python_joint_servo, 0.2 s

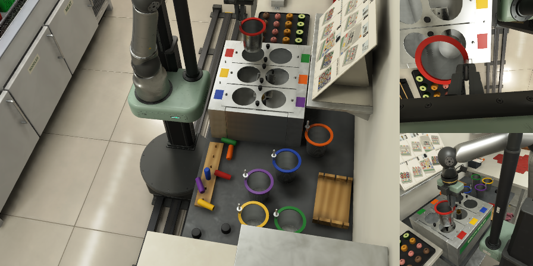R joints -41 17 92 104 -17 77 137, -158 353 388, 0 0 -100, 0 -100 0, 7. Torso joints 463. Base. Camera 1207 606 1501, -56 -21 -80, -21 97 -11
arm.servo_j([-0.713, 0.293, 1.607, 1.820, -0.301, 1.340, 2.394])
arm.gripper.move(0.007)
torso.move(0.463)
base.move(0.000, 0.000, 0.000)

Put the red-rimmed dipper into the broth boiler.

arm.servo_j([-0.753, 0.314, 1.569, 1.870, -0.328, 1.283, 2.416])
arm.gripper.move(0.000)
